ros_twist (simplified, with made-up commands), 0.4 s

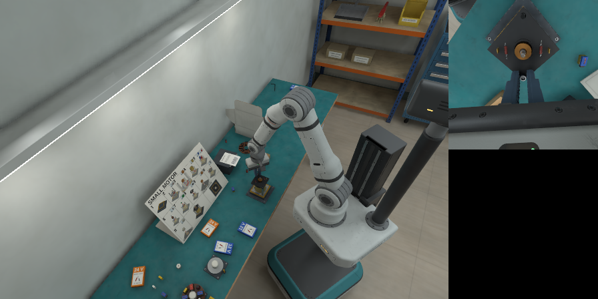R 177 -367 116, 0 0 -100, 98 -21 0, 11. Base. Camera 652 353 1273, -26 -62 -74, -86 50 -11

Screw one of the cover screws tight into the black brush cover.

twist: {linear: {x: -0.001, y: 0.000, z: -0.001}, angular: {x: 0.00, y: 0.00, z: -0.08}}
gripper: {position: 0.000}
cmd_vel: {linear: {x: 0.000, y: 0.000}, angular: {z: 0.000}}
